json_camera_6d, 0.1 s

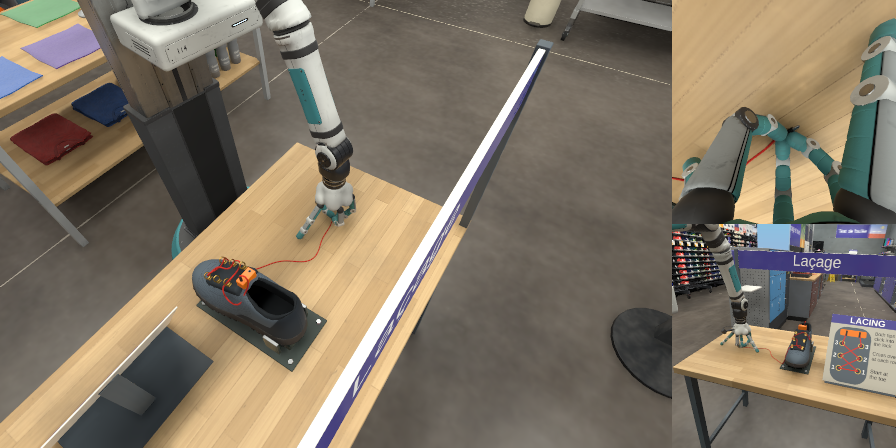R -5 -17 1075, 0 61 80, 83 45 -34, 2, tips 0 -8 134, 113 -36 129, 6 8 136, -6 6 135, -113 -37 129. Base. Camera 849, 0 -61 -80
{"arm": {"position": [-0.005, -0.017, 1.075], "rotation": [0.561, -0.658, 0.502, 0.828, 0.447, -0.340], "gripper": 0.002, "thumb": [0.000, -0.008, 0.134], "index": [0.113, -0.036, 0.129], "middle": [0.006, 0.008, 0.136], "ring": [-0.006, 0.006, 0.135], "little": [-0.113, -0.037, 0.129]}, "base": [0.000, 0.000, 0.000]}

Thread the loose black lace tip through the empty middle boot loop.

{"arm": {"position": [-0.005, -0.017, 1.076], "rotation": [0.561, -0.658, 0.502, 0.828, 0.447, -0.340], "gripper": 0.000, "thumb": [0.000, -0.003, 0.130], "index": [0.108, -0.035, 0.133], "middle": [0.003, 0.003, 0.131], "ring": [-0.002, 0.003, 0.131], "little": [-0.108, -0.036, 0.133]}, "base": [0.000, 0.000, 0.000]}
